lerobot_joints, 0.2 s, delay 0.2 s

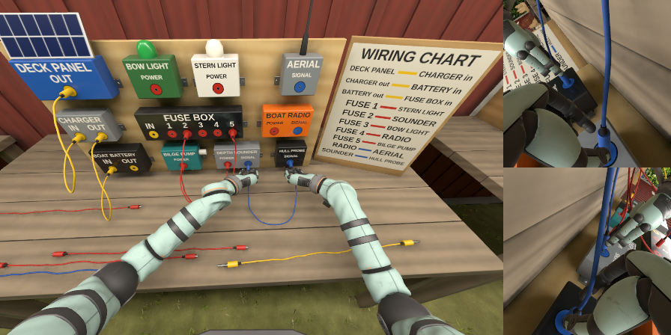R joints 29 17 -4 87 77 -46 -113, 639 -156 75, 96 4 -28, -4 100 1, 11, tips 13 23 105, 13 56 105, 6 37 62. L joints 42 18 -37 85 19 -29 -49, 637 11 74, 95 5 -29, -5 100 1, 11, tips 13 -22 104, 13 -56 106, 5 -36 62. Torso joints 233. Base. Head 0 36. Camera 153 -1 561, 72 0 -70, 0 -100 0
{"right_j1.pos": 28.8, "right_j2.pos": 16.9, "right_j3.pos": -4.4, "right_j4.pos": 87.4, "right_j5.pos": 77.2, "right_j6.pos": -46.3, "right_j7.pos": -113.3, "right_grip.pos": 14, "right_thumb_x.pos": 12.7, "right_thumb_y.pos": 22.9, "right_thumb_z.pos": 104.8, "right_index_x.pos": 12.7, "right_index_y.pos": 56.4, "right_index_z.pos": 105.4, "right_middle_x.pos": 5.5, "right_middle_y.pos": 36.7, "right_middle_z.pos": 61.8, "left_j1.pos": 41.5, "left_j2.pos": 18.4, "left_j3.pos": -36.6, "left_j4.pos": 84.9, "left_j5.pos": 19.3, "left_j6.pos": -29.1, "left_j7.pos": -49.4, "left_grip.pos": 14, "left_thumb_x.pos": 12.8, "left_thumb_y.pos": -22.5, "left_thumb_z.pos": 104.2, "left_index_x.pos": 13.0, "left_index_y.pos": -56.1, "left_index_z.pos": 105.5, "left_middle_x.pos": 5.1, "left_middle_y.pos": -36.3, "left_middle_z.pos": 62.5, "t1.pos": 232.8, "forward.pos": 0.0, "left.pos": 0.0, "turn_left.pos": 0.0, "pan.pos": -0.1, "tilt.pos": 36.1}

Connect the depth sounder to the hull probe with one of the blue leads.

{"right_j1.pos": 28.8, "right_j2.pos": 16.9, "right_j3.pos": -4.4, "right_j4.pos": 87.4, "right_j5.pos": 77.3, "right_j6.pos": -46.3, "right_j7.pos": -113.3, "right_grip.pos": 14, "right_thumb_x.pos": 12.8, "right_thumb_y.pos": 22.9, "right_thumb_z.pos": 104.8, "right_index_x.pos": 13.1, "right_index_y.pos": 57.0, "right_index_z.pos": 105.0, "right_middle_x.pos": 5.5, "right_middle_y.pos": 36.9, "right_middle_z.pos": 61.5, "left_j1.pos": 45.8, "left_j2.pos": 20.6, "left_j3.pos": -38.9, "left_j4.pos": 83.0, "left_j5.pos": 29.5, "left_j6.pos": -34.6, "left_j7.pos": -46.5, "left_grip.pos": 14, "left_thumb_x.pos": 12.7, "left_thumb_y.pos": -21.7, "left_thumb_z.pos": 104.8, "left_index_x.pos": 13.0, "left_index_y.pos": -55.9, "left_index_z.pos": 105.2, "left_middle_x.pos": 5.0, "left_middle_y.pos": -36.3, "left_middle_z.pos": 62.6, "t1.pos": 232.8, "forward.pos": 0.0, "left.pos": -0.1, "turn_left.pos": 0.0, "pan.pos": -0.3, "tilt.pos": 36.0}
